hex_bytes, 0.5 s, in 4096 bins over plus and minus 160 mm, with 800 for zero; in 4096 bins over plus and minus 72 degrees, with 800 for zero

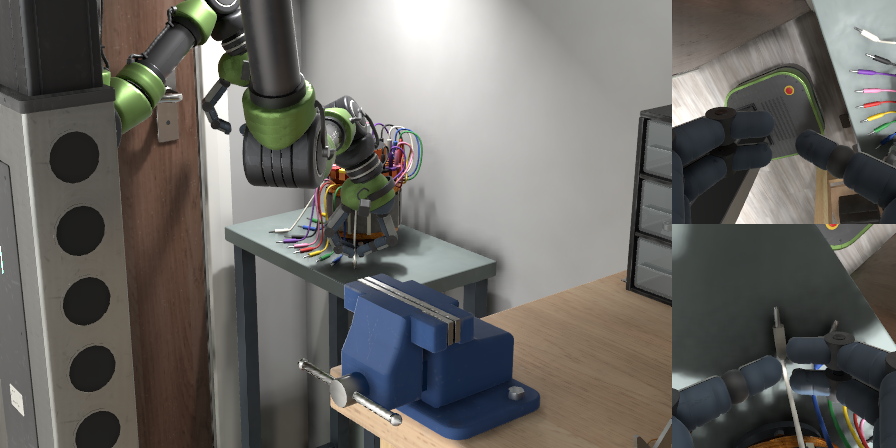R 26 658 1787, -19 98 2, -98 -19 1, 3, tips 0 -10 127, 12 10 129, -12 10 129. L -179 463 1876, -19 98 -4, 97 19 13, 13, tips 0 16 130, 12 -14 131, -12 -14 131. Base. Camera 672, 0 32 95, 100 1 0

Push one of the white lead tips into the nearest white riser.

8017EB878800800800EE7800800800800800800800800800800800800800800800E4C800800800800800800800800800800800800
